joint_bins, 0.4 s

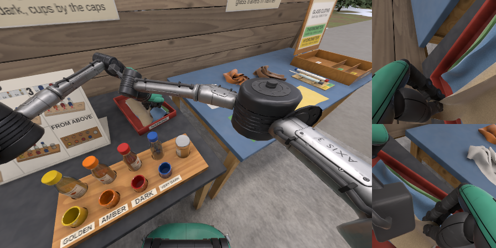R joints 95 -10 -93 61 49 -80 119, 596 169 86, 16 32 -93, 81 -58 -6, 0, tips 18 39 124, 25 50 126, 7 46 125, -10 43 56, -22 42 51. L joints 84 35 -69 56 65 -51 -33, 749 282 90, 30 38 -87, -72 69 5, 0, tips 14 -39 125, 24 -47 125, 6 -50 127, -10 -43 56, -22 -42 51. Torso joints 219. Base. Head 0 38. Camera 153 0 448, 68 0 -73, 0 -100 0

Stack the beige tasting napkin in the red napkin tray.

122 135 127 128 120 135 121 0 128 128 128 128 128 128 128 128 128 128 128 128 128 128 128 125 116 128 113 124 137 133 0 128 128 128 128 128 128 128 128 128 128 128 128 128 128 128 128 128 128 128 128 128
